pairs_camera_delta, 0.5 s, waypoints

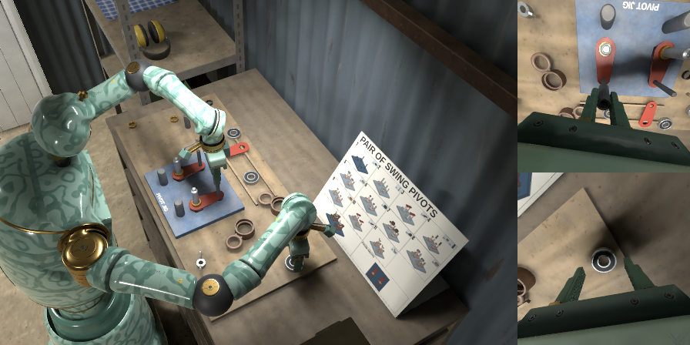R 99 231 1349, 1 65 76, 15 75 -65, 70. L -127 5 1440, 1 66 75, -32 -71 63, 20. Base. Camera 1233, -1 -66 -75

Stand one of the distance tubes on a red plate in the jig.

R: position x=+0 y=+0 z=+0 rotation rx=+0.0 ry=+0.0 rz=+0.0 | L: position x=+0 y=+34 z=+39 rotation rx=-0.1 ry=-0.1 rz=+0.1 grip=-20 | base forward=+0 left=+0 turn_left=+0.0
